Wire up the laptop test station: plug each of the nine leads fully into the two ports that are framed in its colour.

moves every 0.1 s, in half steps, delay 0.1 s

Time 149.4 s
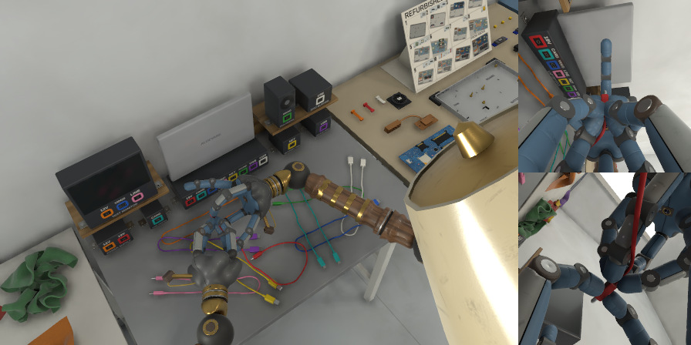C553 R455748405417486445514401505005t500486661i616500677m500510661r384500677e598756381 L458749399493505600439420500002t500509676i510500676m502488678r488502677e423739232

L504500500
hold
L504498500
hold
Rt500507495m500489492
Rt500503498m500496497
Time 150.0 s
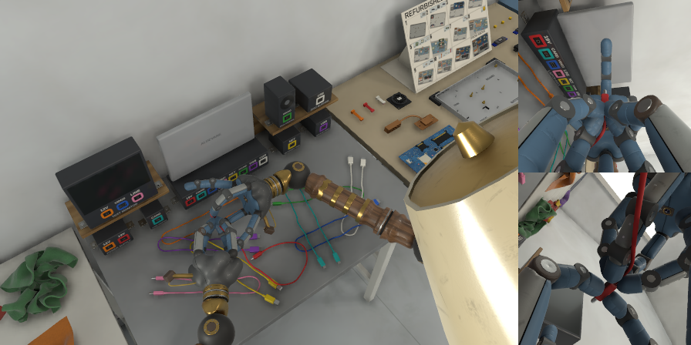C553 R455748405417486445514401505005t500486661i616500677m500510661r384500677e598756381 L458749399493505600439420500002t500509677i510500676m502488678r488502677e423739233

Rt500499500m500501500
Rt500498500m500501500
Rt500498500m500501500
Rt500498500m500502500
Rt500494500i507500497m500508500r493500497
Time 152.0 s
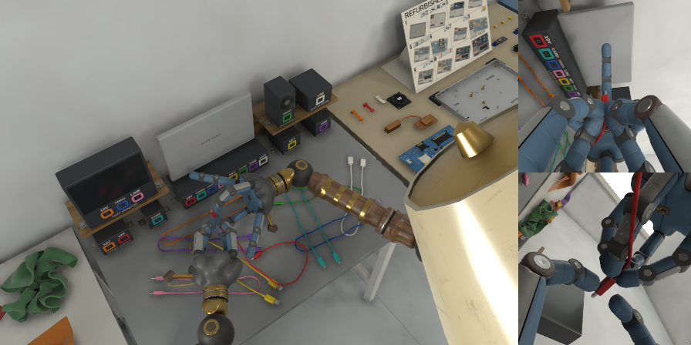C553 R458749407417487445512401505023t500478663i646500658m500521663r354500658e599756381 L458749399493505600440420500002t500509677i510500676m502488678r488502677e423739233

R527500519514500478500e531476534 L456516487498502523500
R523500517520502470500e538464548 L445524486498502534500
R520500518524504461500t500501500 L433530488497500540500
R520498520526508457500 L427534487494500543500
R519498517524514456500 L429536488487496544500
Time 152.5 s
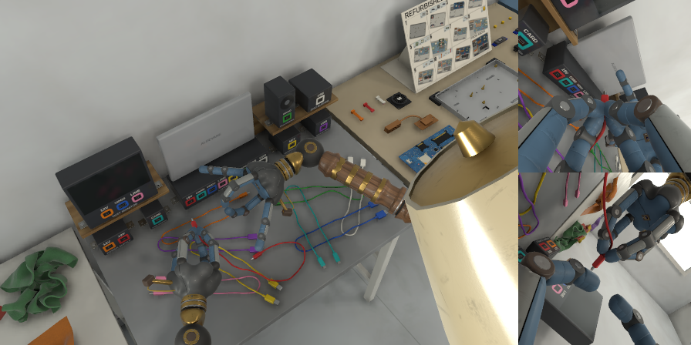C553 R464750413417519448485402488023t500479663i646500658m500521663r354500658e608750390 L443756395493506600466406503002t500509677i510500676m502488678r488502677e420735227

R517500516524520456500 L434534490480492544500
R517500516522522457500e532436556 L439532494477490542500
R517500516517526457500e519432559 L441532495475490541500
R514502517514528458500e506432555 L442532498472490542500
R512502517512528459500 L442532498472490542500
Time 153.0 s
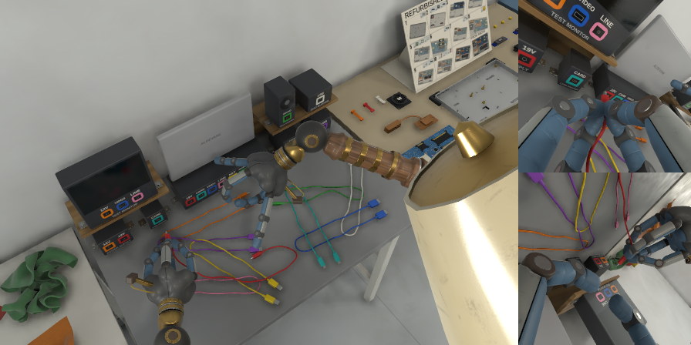C553 R468753419425561473443421478022t500479663i646500658m500521663r354500658e618734404 L424766393481520596506403522002t500509677i510500676m502488678r488502677e405714234

R512502517510530458500 L443532501472492542500
R512504517508530458500 L445534501470492541500
R510504516506530457500 L443534505469490539500
R510506518504530456500 L443536509469488534500
R509508519500530456500 L445536515472486529500e499474585
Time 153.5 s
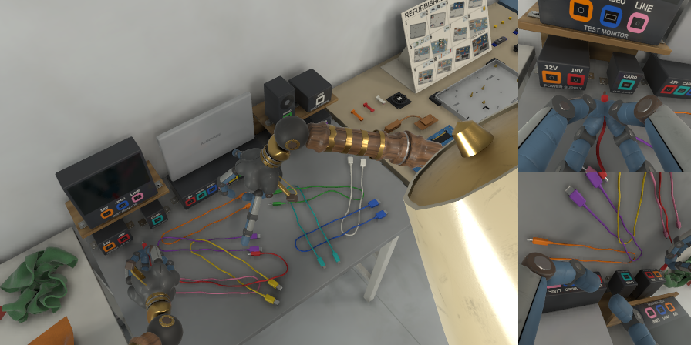C553 R472755425451587497413451493022t500479663i646500658m500521663r354500658e610716417 L406777394463535586538421548002t500509677i510500676m502488678r488502677e395694253

R509508519497530457500 L451536517477484522500e507494578
R509508519496530456500 L465532519486488511500
R509508519493532457500e412446511 L476524520494494504500
R512510523491536465500 L486512516
R514514528493542473500 L495502511498498499500
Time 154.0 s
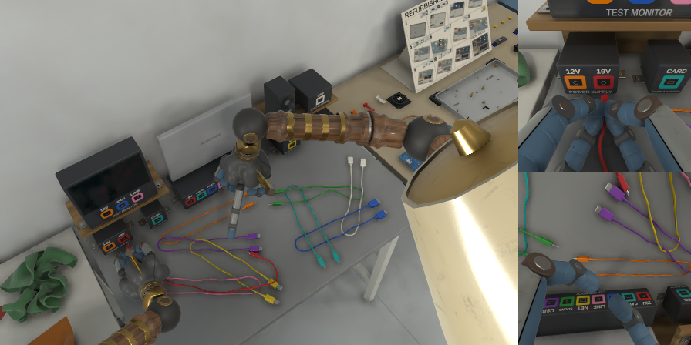C553 R475758431490599502403489523022t500479663i646500658m500521663r354500658e588701423 L394785399450540577543435562002t500509677i510500676m502488678r488502677e396692269

R517520530496546485500 L499498506
R519522531498550495500
R519524531501552498500e500514496
R516526529502550501500e500514496
R513526525502550501500e501520492
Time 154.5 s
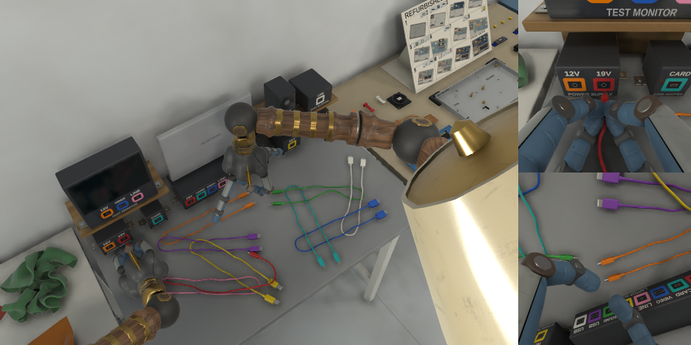C553 R480766441500600500428500569022t500479663i646500658m500521663r354500658e583702422 L394786400450541576543435563002t500509677i510500676m502488678r488502677e396691271

R513528524500550500500e500522491
R511532520500544500500e498522490
R510536518502536501500e498522490 L502498501
R508538512502524501500e496520489
R506536505500512500500e496518489
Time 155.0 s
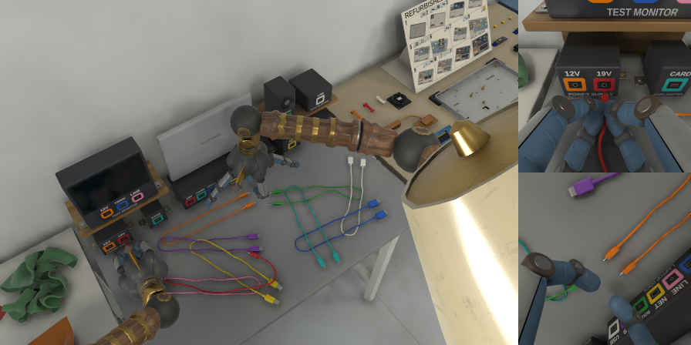C553 R482774446500600500457500590022t500479663i646500658m500521663r354500658e583707420 L393786400450541576543435563002t500509677i510500676m502488678r488502677e396692271

R504520502
R503504499
hold
hold
L499496502501500503500
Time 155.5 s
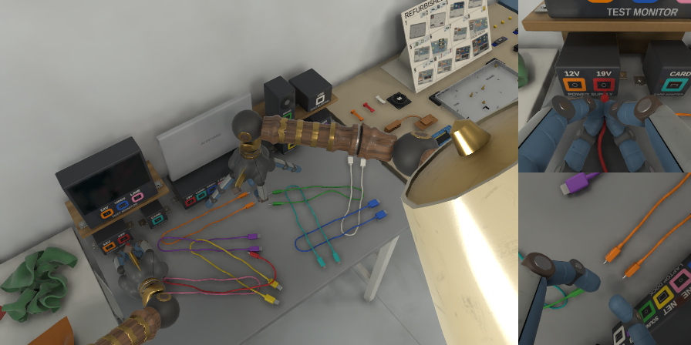C553 R482778446501600500460500592022t500479663i646500658m500521663r354500658e583709419 L393786400450541576543435563002t500509677i510500676m502488678r488502677e396692271

L495494506503498503500
L494494508
L494496508
L498496505
L500498504
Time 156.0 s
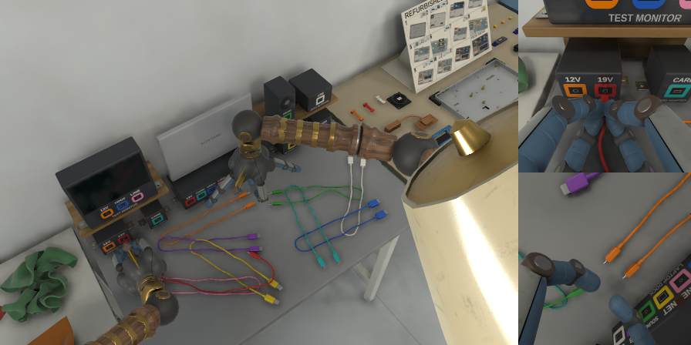C553 R482778447501600500460500592022t500479663i646500658m500521663r354500658e583709419 L392785402449539576543435563002t500509677i510500676m502488678r488502677e397692272

hold
L500500500
L500500500
L499498502
hold
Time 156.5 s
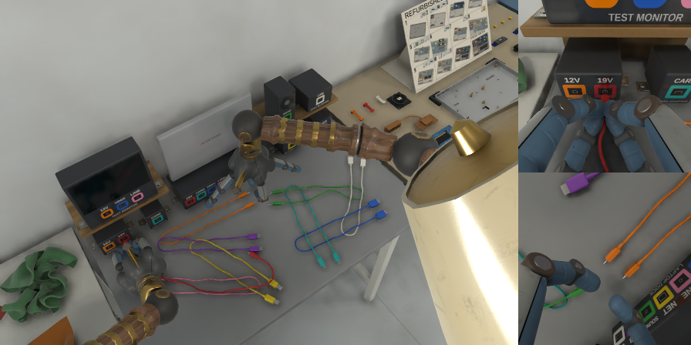C553 R482778446501600500460500592022t500479663i646500658m500521663r354500658e583709419 L391786403449539576543435563001t500509676i510500676m502488678r488502677e397693273

L499498502
L498498504
L498496504
L498496504
hold
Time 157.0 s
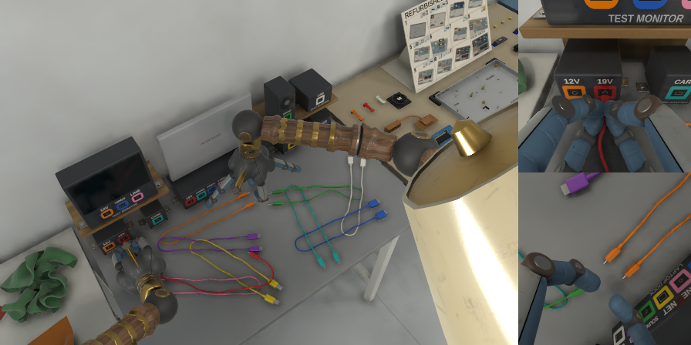C553 R482778446501600500460500592022t500479663i646500658m500521663r354500658e583709419 L391785403449540576543435563001t500509676i510500676m502488678r488502677e397692273

hold
L498496505
L493496510
L492496512
L492498512
L491498516501500503500
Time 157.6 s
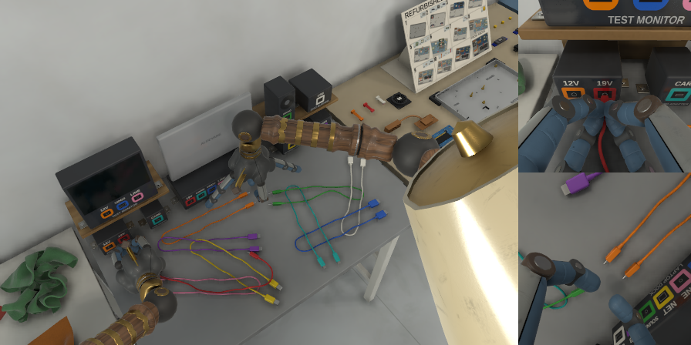C553 R482778446501600500460500592022t500479663i646500658m500521663r354500658e583709419 L391785404449540576543435563001t500509676i510500676m502488678r488502677e397692274

L488496517
L487496518
L490496517
hold
L492496514
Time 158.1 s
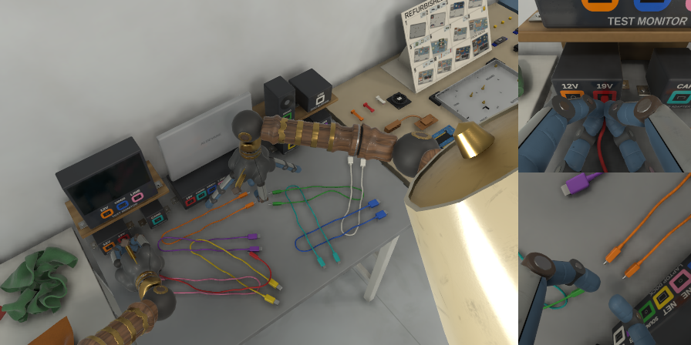C553 R482778446501600500460500592022t500479663i646500658m500521663r354500658e583709419 L390786405449540576543435563001t500509676i510499676m502488678r488501677e397692275

L495496506
L500494500
L501496498
L503496497
hold
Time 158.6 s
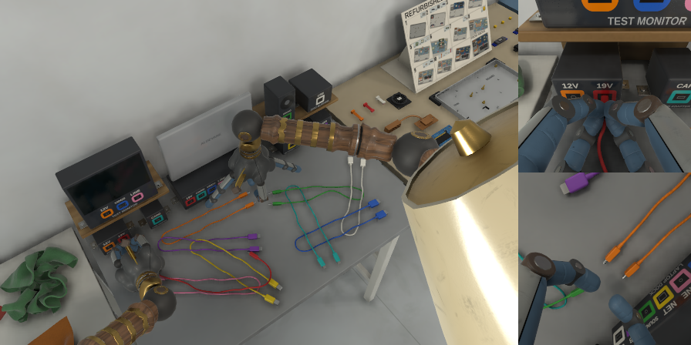C553 R482778447501600500460500592022t500479663i646500658m500521663r354500658e583709419 L390786405449540576543435563001t500509676i510500676m502488678r488502677e397692275

hold
hold
hold
L503494499
L502494496
hold
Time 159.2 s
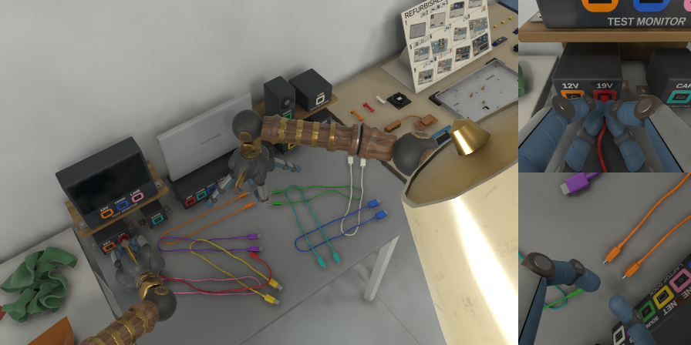C553 R482778447501600500460500592022t500479663i646500658m500521663r354500658e583709419 L390785405449539576544435563001t500509676i510500676m502488678r488501677e397692274

hold
R502516496501490503500 L500496500495500496500i480500487m498524484
R504536495501484503500 L498494504488500492500t500494495i488500492m498516489r515498490
R519550502500488500500 L500492504483500490500t500507500i503500499m498499497r499498498
R530554511 L498492505481500489500t500515502i514500502m498488500r488498501
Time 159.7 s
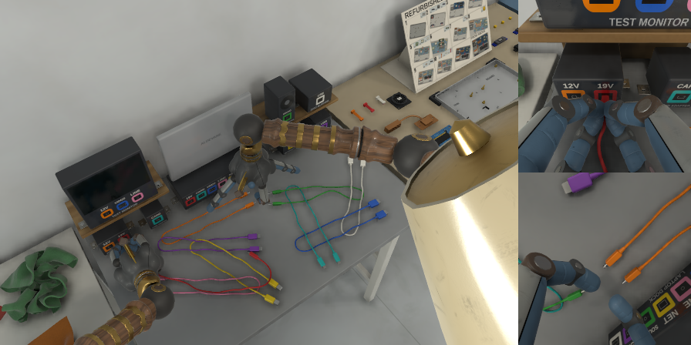C553 R482782446500600500454500589022t500479663i646500658m500521663r354500658e584711418 L390785405450544575542437565002t500509676i510500676m502488678r487502677e396689276

R524550511e508518493 L498494504482500487500t500515503i515500503m498486501r487498502
R514542504e499512493 L501494503482500487500m499486502r487498502
R504526500e494508495 L503492499486500492500m500494502r494500502
R503516499 L503490497491500496500r499500500
R501506498 L507486494m500501500
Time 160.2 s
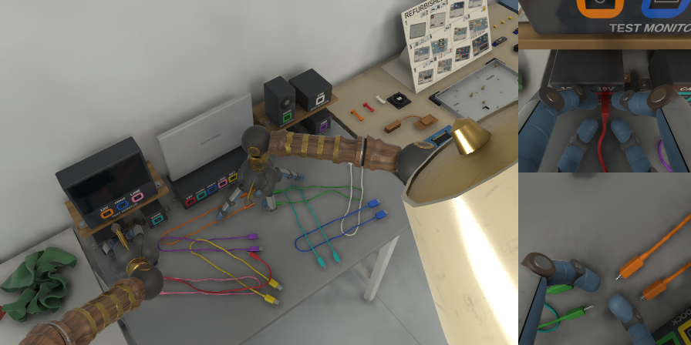C553 R487795448500600500452500588022t500479663i646500658m500521663r354500658e586716416 L389784405455560567536444574033t500526679i525500679m500473679r473500679e396674283

R499500497 L509478491
R491500491 L514472484
R482500487m500500501 L522464479502500496500
R476500485 L531448479509500491500
R474500484t500499501 L539436482514502482500t500497500i497500500m500502500r502500500
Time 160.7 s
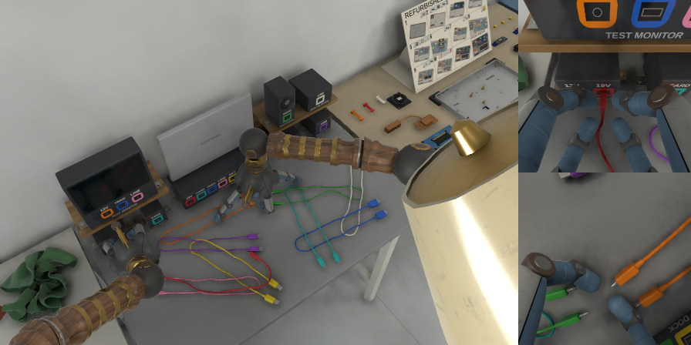C553 R484796447500600500452500588021t500480662i646500658m500521662r354500658e584716415 L393778402457561566535444575033t500526679i526500679m500474679r474500679e395667281

R474500484m501500501 L545430487520502474500t500498499i497500499m500502499r502500499
R478500486t500502501m501498501 L547426493525502469500t500495498i493500497m500507497r507500497
R487500490t500504501m501496501 L550426496527504468500t500499500i500501500m500501500r500501500
Rt500505500m501495500 L550424501527504468500t500497499i496500499m500503499r503500499
Rt500505500m500495500 L553424504526504468500t500495498i493500497m500506497r506500497
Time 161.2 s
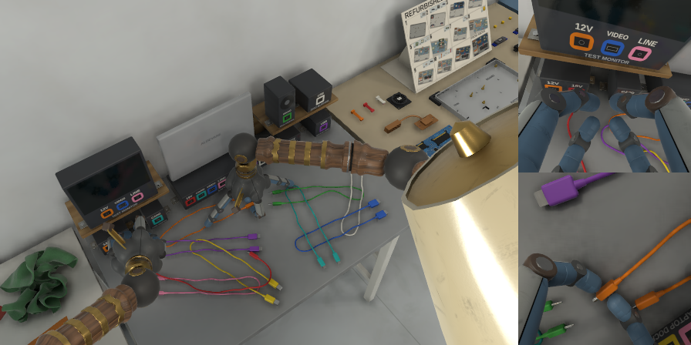C553 R478796443500600500453500588017t500482663i646500658m500518663r354500658e578716414 L405759400472556578520424562024t500522678i521500677m500478677r478500677e392665262

Rt500505500m500495500 L554424507524504467500t500501501i501500501m500498501r498500501
Rt500504500m500495500 L551426508524506467500t500499500i499500500m500502500r501500500
Rt500500499i499500501m500498498 L551428508526506466500t500503502i505500503m500496503r496500503e506560448
Rt500502497i495500504m500495495r503500503 L551432508526506466500t500499500i499500500m500500501r500500501e510572454
Rt500504495i493500506m500492493r508500506 L548436511525506465500t500502501i502500501m500499501r499500501e511572461
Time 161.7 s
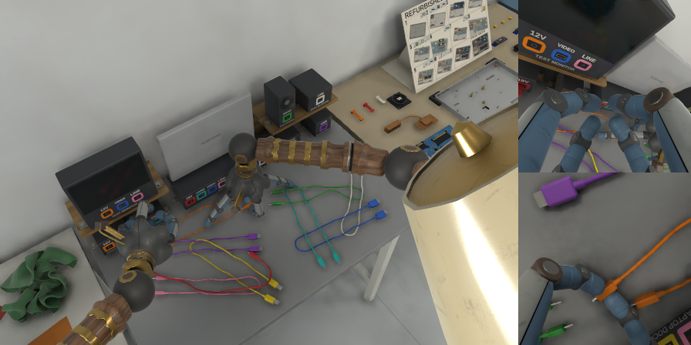C553 R478795443500600500453500588007t500487663i646500658m500514663r354500658e578716414 L420738402490543590495410542022t500521678i520500678m500479677r478500677e392674246

R503494499t500505496i492500506r509500508 L543440511522508466500e513568471
R503486499t500505497i492500506 L538448508519506471500i502500501e513562480
R502480501i492500506r508500506 L530458507514504482500e510542493
R502474501i492500506r508500506 L525468507509502491500e504520506
R503466499i492500505r508500506 L516482503e502510510
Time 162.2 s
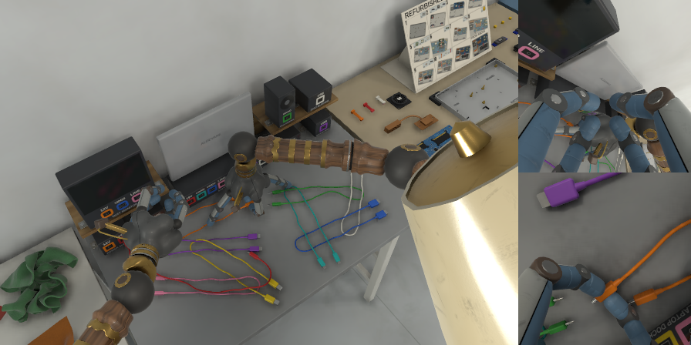C553 R478793443500600500452500588006t500487662i636500666m500513661r365500666e579715415 L431722405505526597471408526025t500522679i522500679m500478678r478500678e395689239

R503460499i492500505r508500505
R503456499i492500505r505500503e498478510
R503456499i492500505e498476510
R504464500i491500505r504500502
R503476499i492500504r505500503 L504498500
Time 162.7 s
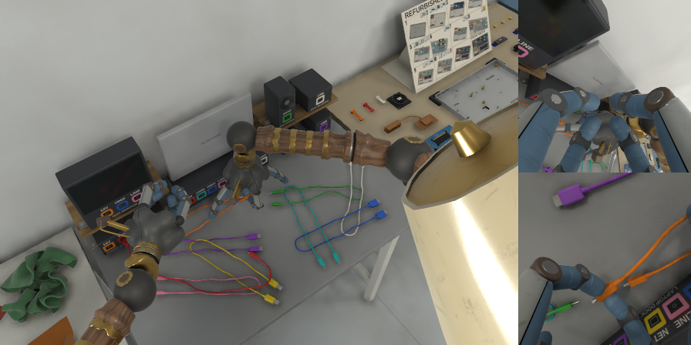C553 R478783443500600501453499588006t500487662i625500673m500513661r373500672e580711417 L432721405505525597470408525025t500522679i522500679m500478678r478500678e395689239

R501488498
Ri496500502r504500502
R503498499
hold
Rr502500501
hold
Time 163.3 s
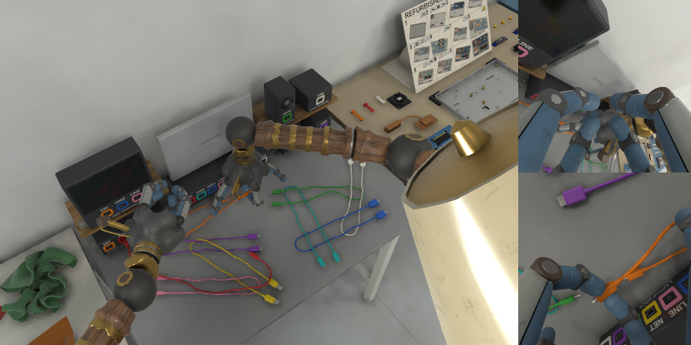C553 R478780443500600500453500588006t500487662i616500677m500513661r380500676e580709418 L432721405505525597470408525025t500522679i522500679m500478678r478500678e395690239

L504500500
hold
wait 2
R500478496t500508495i502500499m500488492r500500499 L495510491502504496500
R496458489504498502500t500510493m500485489 L486524483502506490500
R487450475512488508500i501500499m500484488r501500500 L477534474504508482500
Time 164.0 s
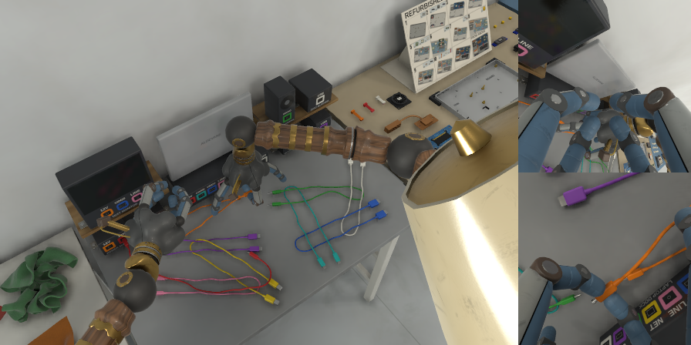C553 R478778443500600500453500588006t500487662i616500677m500513661r382500676e580709418 L432722405506524597469408525025t500522679i522500679m500478678r478500678e395690238

R481452463518478513500i499500500r502500501 L471544467506512476500
R477458459526472516500e527494508 L464554462508514473500
R475468458530470522500r502500501e532498508 L462562457507516470500
R474476455529468524500 L463566455507516470500
R473478453526466525500 L465568456507516470500
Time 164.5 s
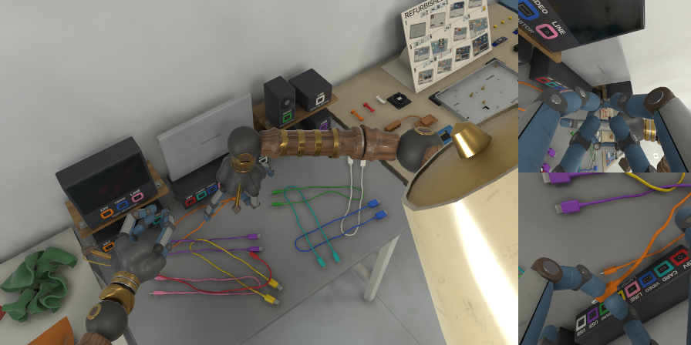C553 R471766434485597519437476574005t500488662i616500677m500513661r383500677e586707420 L423735395522515596451416524025t500522679i522500679m500478678r478500678e401701226

R470480449524466529500 L471570456507516470500
R468484448524466530500 L478566457507516470500e510532511
R468486448521468531500 L489558462506516472500
R467488448518468532500e540532485 L501548468506514476500
R465490447518466534500e540534483 L520532480504508486500
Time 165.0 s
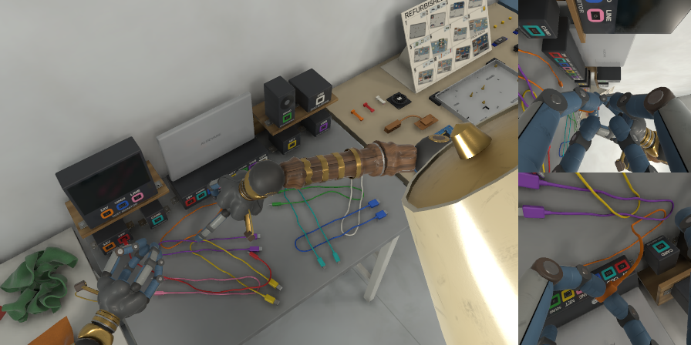C553 R461761421452583530429444543005t500488662i616500677m500513661r384500677e597714418 L416753383538500592433431528025t500522679i522500679m500478678r478500678e405711224

R465492447515466535500e540542479 L530516492
R464492449512468536500e538546473 L523502497
R463494450510466537500e535542472
R464498453507466538500e531538475
R462500457504466539500e525532478
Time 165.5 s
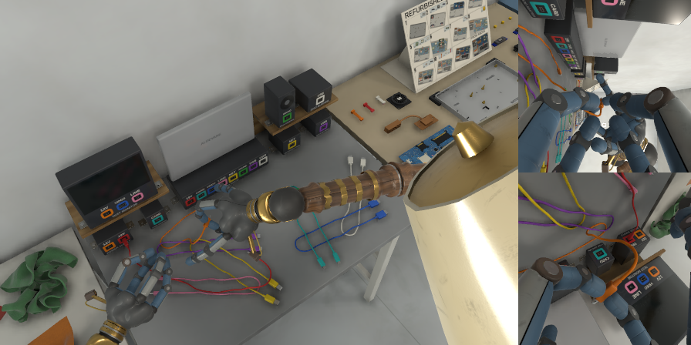C553 R449758405421558520443418512005t500488662i616500677m500513661r384500677e607724413 L420758380541496591430435529025t500522679i522500679m500478678r478500678e408715224

R462502459504466539500e511520485
R463502461502468538500e498506495 L503498499
R461502460498472534500e480502500
R459502464497476527500 L504498500500502500500
R460504471499486517500 L514496502500508500500
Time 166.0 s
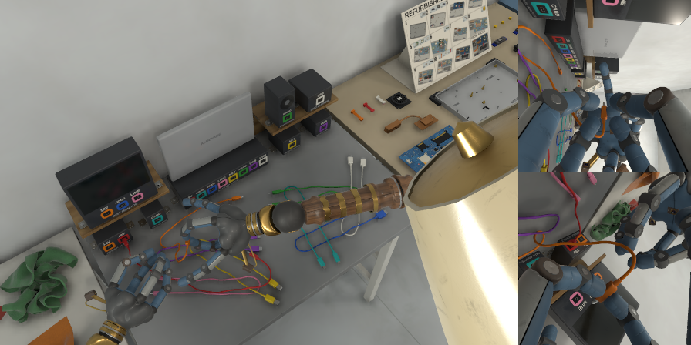C553 R437757392404526494474404497005t500488662i616500677m500513661r384500677e608729409 L420758380541496591430435529025t500522679i522500679m500478678r478500678e408715224

R464502482 L526496505502514501500
R481500489499498502500 L531496503
L528496502
L524494500m500499501
L515496500
